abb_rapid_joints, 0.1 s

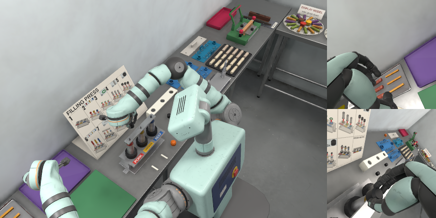R joints 145 24 -102 89 -108 133 -72, 426 11 258, 1 -1 -100, 23 -97 2, 17, tips 13 25 104, 20 54 105, 6 54 104. L joints 51 122 -20 108 127 -83 61, 452 440 334, 0 0 -100, -97 -26 0, 21, tips 14 -16 90, 14 -62 92, 5 -37 63. Torso joints 180. Base. Camera -123 524 1181, 39 -54 -75, -81 -59 0
T_ROB_R: MoveAbsJ [144.6,24.0,-101.7,88.9,-108.2,132.7,-71.8], vmax, fine, tool0;
T_ROB_R: g_MoveTo 16.9;
T_ROB_R: Set_thumb [13.2,24.6,104.2];
T_ROB_R: Set_index [20.1,54.0,104.7];
T_ROB_R: Set_middle [5.9,54.2,104.4];
T_ROB_L: MoveAbsJ [51.5,122.2,-19.7,108.3,126.6,-83.5,61.5], vmax, fine, tool0;
T_ROB_L: g_MoveTo 20.8;
T_ROB_L: Set_thumb [13.9,-16.1,90.3];
T_ROB_L: Set_index [13.8,-62.3,91.8];
T_ROB_L: Set_middle [4.8,-36.8,62.6];
Set_torso [179.6];
Set_base [0.0,0.0,0.0];

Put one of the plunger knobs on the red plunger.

T_ROB_R: MoveAbsJ [147.4,19.3,-100.8,83.7,-106.4,134.8,-74.5], vmax, fine, tool0;
T_ROB_R: g_MoveTo 2.3;
T_ROB_R: Set_thumb [14.1,39.8,99.7];
T_ROB_R: Set_index [18.7,47.1,102.8];
T_ROB_R: Set_middle [5.4,46.7,101.6];
T_ROB_L: MoveAbsJ [51.4,122.1,-19.5,108.3,126.6,-83.6,61.6], vmax, fine, tool0;
T_ROB_L: g_MoveTo 20.6;
T_ROB_L: Set_thumb [13.8,-16.3,91.1];
T_ROB_L: Set_middle [4.9,-36.8,62.7];
Set_base [0.1,0.1,0.0];
